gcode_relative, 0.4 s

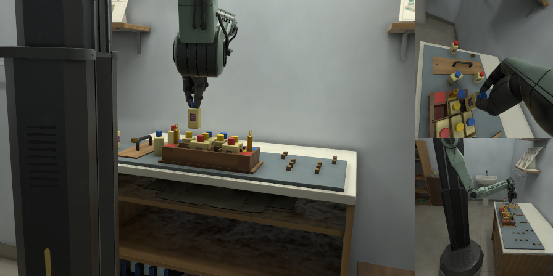R 78 565 193, 1 0 -100, -49 87 -1, 6, tips 19 38 148, 22 72 150, 8 54 76, -14 51 68. Base. Camera 113 -706 327, 1 98 -19, 100 0 3

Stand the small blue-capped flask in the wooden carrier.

G91 G1 X-2.1 Y1.2 Z-18.4 A0.0 B0.5 C0.7 S0.0
